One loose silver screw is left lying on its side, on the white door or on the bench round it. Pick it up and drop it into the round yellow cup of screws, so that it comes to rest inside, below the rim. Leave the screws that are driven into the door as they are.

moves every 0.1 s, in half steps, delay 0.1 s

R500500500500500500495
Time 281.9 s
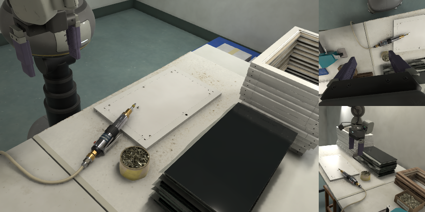C539 R453578373500600500565500576094e433470439

R506504510500506500500
R518510522500512500486
R533520542500524500500
R548530558500532500476
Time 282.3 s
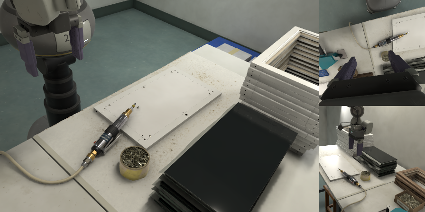C539 R455580375500600500569500573082e434470440

R559540570500540500500
R565546578500544500490
R566552580500548500500
R563554581500548500490
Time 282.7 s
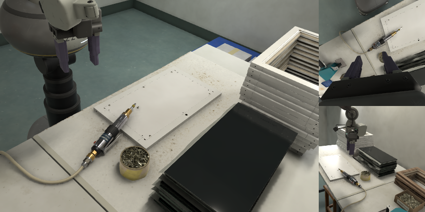C539 R465587387500600500584500555059e441470443

R564558579500548500500
R562560578500548500489
R562564578500548500500
R561564576500548500490
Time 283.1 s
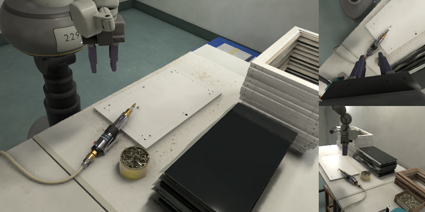C539 R475597400500600500596500529038e451471448

R560568575500548500500
R559570572500548500494
R555576571500548500500
R554578568501548498500
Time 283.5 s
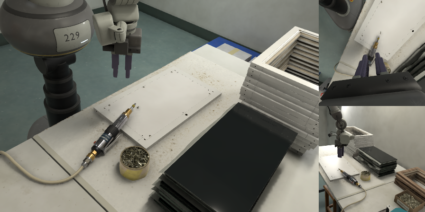C539 R486608413500600500600500500022e462477451

R552582563501548498500
R550588557501548498500
R543590549500546500500
R535588539500542500500
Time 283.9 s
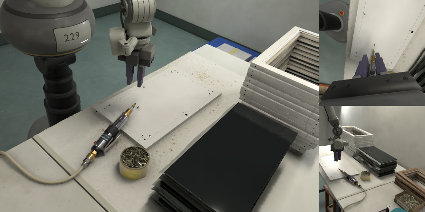C539 R495623423500600500596500472022e474486454

R522582524500532500500
R513576511
R504562500500508500500
R501546494
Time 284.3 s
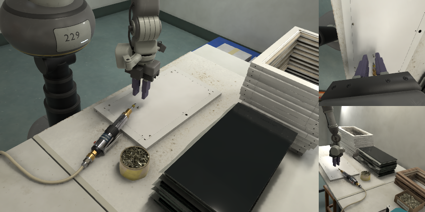C539 R498637427499600500590500456022e483498453

R498528495
hold
R498504499
hold
